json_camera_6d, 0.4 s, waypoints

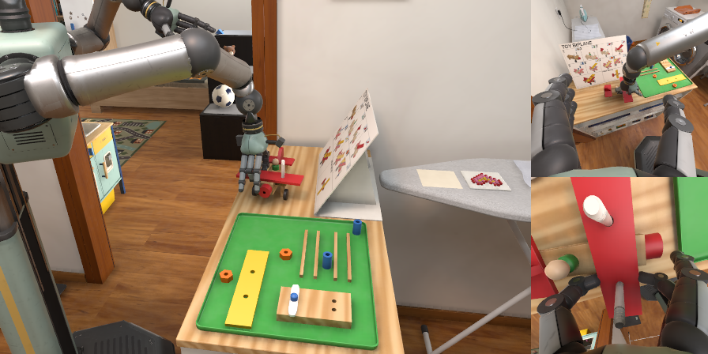R -17 -2 1258, 13 90 42, -37 43 -82, 48, tips 0 -35 133, 23 78 145, 0 31 134, -23 89 140. L -211 -402 1214, 79 60 -13, -47 47 -75, 126, tips 0 76 145, 23 -74 147, 0 -74 147, -23 -74 147. Base. Camera 659, -1 -88 -47
{"right": {"position": [-0.017, -0.002, 1.258], "rotation": [0.920, 0.052, -0.388, -0.371, 0.433, -0.821], "gripper": 0.048, "thumb": [0.000, -0.035, 0.133], "index": [0.023, 0.078, 0.145], "middle": [0.000, 0.031, 0.134], "ring": [-0.023, 0.089, 0.140]}, "left": {"position": [-0.211, -0.402, 1.214], "rotation": [0.387, -0.651, -0.653, -0.472, 0.469, -0.747], "gripper": 0.126, "thumb": [0.000, 0.076, 0.145], "index": [0.023, -0.074, 0.147], "middle": [0.000, -0.074, 0.147], "ring": [-0.023, -0.074, 0.147]}, "base": [0.000, 0.000, 0.000]}

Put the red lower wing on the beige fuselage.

{"right": {"position": [-0.018, -0.002, 1.256], "rotation": [0.920, 0.053, -0.388, -0.372, 0.431, -0.822], "gripper": 0.034, "thumb": [0.000, -0.024, 0.131], "index": [0.023, 0.079, 0.145], "middle": [0.000, 0.016, 0.130], "ring": [-0.023, 0.089, 0.139]}, "left": {"position": [-0.211, -0.402, 1.214], "rotation": [0.387, -0.650, -0.654, -0.472, 0.470, -0.746], "gripper": 0.126, "thumb": [0.000, 0.076, 0.145], "index": [0.023, -0.074, 0.147], "middle": [0.000, -0.074, 0.147], "ring": [-0.023, -0.074, 0.147]}, "base": [0.000, 0.000, 0.000]}
